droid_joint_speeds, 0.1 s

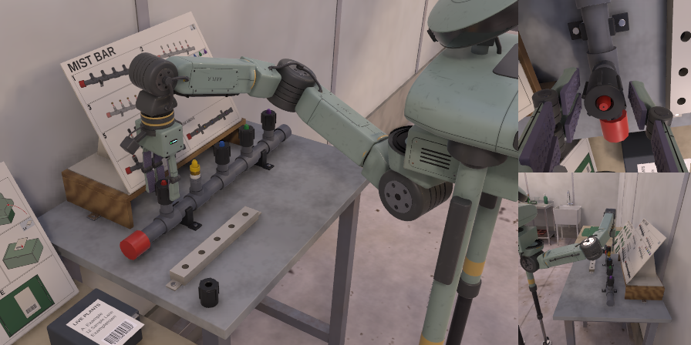R joints 17 107 -72 90 -72 107 -2, 662 262 122, 0 0 -100, -99 16 0, 46. Torso joints 576. Base. Camera -69 1019 798, 47 -71 -53, -83 -55 0

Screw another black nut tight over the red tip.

[-0.03, -0.12, 0.09, -0.01, -0.12, 0.07, -2.02, 0.62, -0.001, 0.000, 0.000, 0.00]
